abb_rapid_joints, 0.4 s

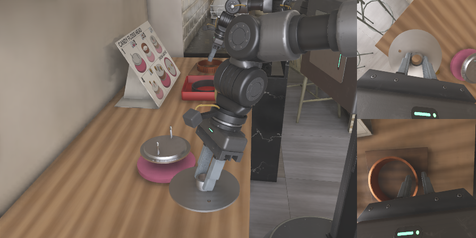R joints 102 99 -103 82 -66 1 -98, 367 -754 46, 39 -6 -92, -15 -99 0, 27. L joints 125 49 -126 110 -68 -2 -17, 557 398 148, 34 9 -94, 27 -96 0, 31. Torso joints 704. Base. Camera 629 941 562, -4 -89 -45, -100 7 -5
T_ROB_R: MoveAbsJ [102.2,99.1,-103.3,82.3,-65.6,1.5,-97.9], vmax, fine, tool0;
T_ROB_R: g_MoveTo 26.9;
T_ROB_L: MoveAbsJ [125.1,49.4,-126.4,110.2,-68.1,-1.7,-17.2], vmax, fine, tool0;
T_ROB_L: g_MoveTo 30.6;
Set_torso [704.5];
Set_base [0.0,0.0,0.0];

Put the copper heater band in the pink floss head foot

T_ROB_R: MoveAbsJ [101.2,99.1,-105.0,82.3,-62.9,2.0,-97.7], vmax, fine, tool0;
T_ROB_L: MoveAbsJ [125.1,49.4,-126.4,110.2,-68.2,-1.7,-17.1], vmax, fine, tool0;
T_ROB_L: g_MoveTo 0.0;
Set_base [0.2,0.0,0.0];
